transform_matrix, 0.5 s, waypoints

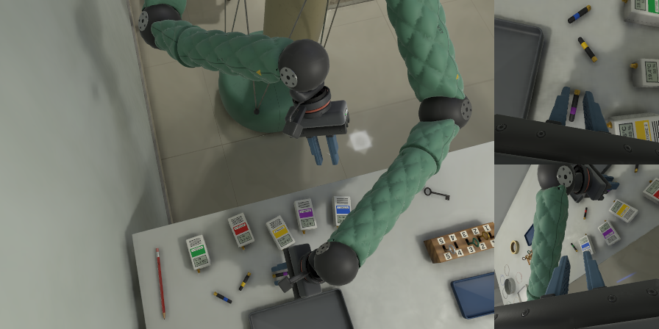R 553 531 257, 20 60 -78, 47 -75 -46, 22. L 784 614 22, 40 -30 -87, -61 -79 0, 22. Camera 845 559 923, -25 -21 -95, -65 76 0
right matrix: 0.858 0.474 0.197 0.553 0.278 -0.752 0.598 0.531 0.431 -0.458 -0.777 0.257; gripper: 0.022
left matrix: 0.687 -0.610 0.396 0.784 -0.529 -0.792 -0.303 0.614 0.499 -0.001 -0.867 0.022; gripper: 0.022

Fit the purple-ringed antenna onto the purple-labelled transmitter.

right matrix: 0.858 0.474 0.197 0.553 0.278 -0.752 0.598 0.532 0.431 -0.458 -0.777 0.257
left matrix: 0.687 -0.610 0.395 0.784 -0.529 -0.793 -0.304 0.614 0.498 0.000 -0.867 0.013
